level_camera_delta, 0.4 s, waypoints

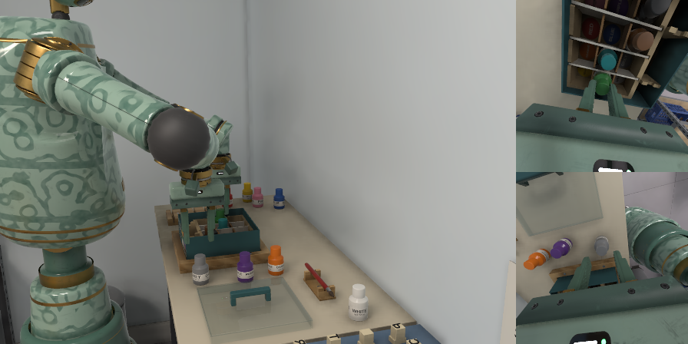R -136 390 1002, -1 100 0, -97 -1 -26, 42. L -109 411 1246, 0 100 0, -97 0 -25, 23. Base. Camera 1299, 0 24 97, 100 2 0

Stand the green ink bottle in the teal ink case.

L500511500500500500495 B500500500
